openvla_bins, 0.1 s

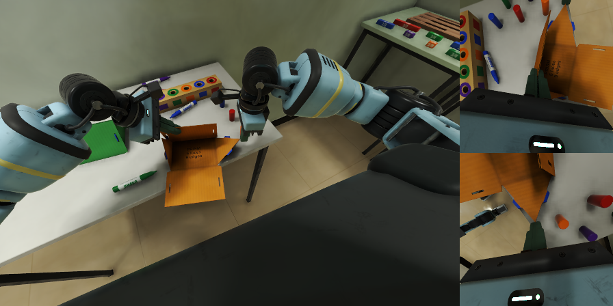R 43 -48 521, -8 55 83, -13 -83 54, 0. L -153 -66 492, 49 17 86, 13 96 -26, 1. Base. Camera 469, 0 -54 -84

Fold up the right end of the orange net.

124 126 123 127 119 134 0 128 128 128 128 128 128 1 128 128 128
